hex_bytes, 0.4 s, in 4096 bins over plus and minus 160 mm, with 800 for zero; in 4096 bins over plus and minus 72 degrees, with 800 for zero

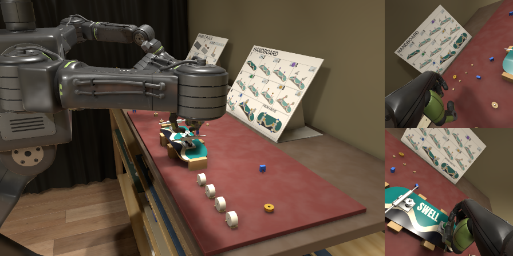R -16 343 841, -1 100 0, 94 1 34, 3, tips 17 33 107, 19 59 108, 6 44 64, -10 42 57, -22 41 52. L -76 294 1200, 0 100 0, -100 0 -1, 16, tips 17 -25 106, 17 -69 108, 6 -43 74, -10 -40 66, -21 -39 60. Base. Camera 425, 0 36 93, 100 1 0

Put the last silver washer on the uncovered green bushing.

8007FE80D800800800FFF800800800800800800800800800800800800800800800800800800800800800D4E800800800800800800800800800800800800800800800800800800
